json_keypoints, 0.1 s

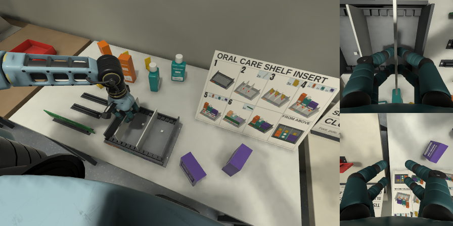R 342 -334 1155, 0 0 -100, 0 100 0, 30, tips 19 -23 131, 19 23 131, -19 23 131, -19 -23 131. L 362 300 959, -2 0 -100, 0 100 0, 0, tips 19 7 131, 19 -8 132, -19 -8 131, -19 8 131. Base. Head 22 57. Camera 118 26 1483, 51 20 -84, 37 -93 0
{"right": {"points": [342.1, -333.9, 1275.3, 342.1, -358.9, 1155.3, 342.1, -308.6, 1155.3], "thumb": [18.6, -23.3, 131.2], "index": [18.6, 23.1, 131.3], "middle": [-18.6, 23.1, 131.3], "ring": [-18.6, -23.4, 131.4]}, "left": {"points": [363.8, 299.5, 1079.3, 361.7, 309.7, 959.4, 361.7, 289.7, 959.3], "thumb": [18.6, 6.8, 131.0], "index": [18.6, -8.5, 131.5], "middle": [-18.6, -7.8, 131.0], "ring": [-18.6, 7.9, 130.6]}, "base": [0.0, 0.0, 0.000], "head": [0.378, 0.994]}

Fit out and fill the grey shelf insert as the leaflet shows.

{"right": {"points": [341.7, -333.4, 1275.4, 341.8, -358.6, 1155.5, 341.8, -308.5, 1155.4], "thumb": [18.6, -23.3, 130.8], "index": [18.6, 23.0, 131.4], "middle": [-18.6, 23.0, 131.4], "ring": [-18.6, -23.3, 131.4]}, "left": {"points": [363.4, 298.9, 1074.1, 361.4, 308.6, 954.1, 361.3, 288.6, 954.2], "thumb": [18.6, -0.8, 127.8], "index": [18.6, 4.2, 125.5], "middle": [-18.6, 1.2, 126.9], "ring": [-18.6, -1.0, 126.6]}, "base": [0.0, 0.1, 0.000]}
